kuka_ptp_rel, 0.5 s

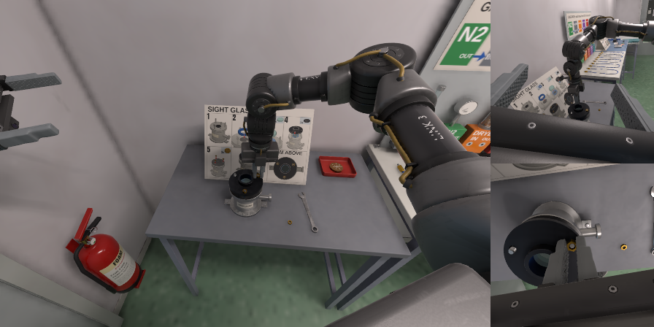R joints 103 26 -114 90 -72 11 -8, 569 -233 142, 0 0 -100, -31 -95 0, 12. L joints 64 41 -23 93 -62 41 -131, 554 181 476, 0 -100 4, -94 -1 -34, 110. Torso joints 760. Base. Camera 128 -28 641, 69 -25 -68, -34 -94 0

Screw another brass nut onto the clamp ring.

R: PTP_REL {A1 0.85, A2 -0.26, A3 -1.78, A4 0.11, A5 1.62, A6 0.73, A7 64.22}
R: GRIP(9.2)
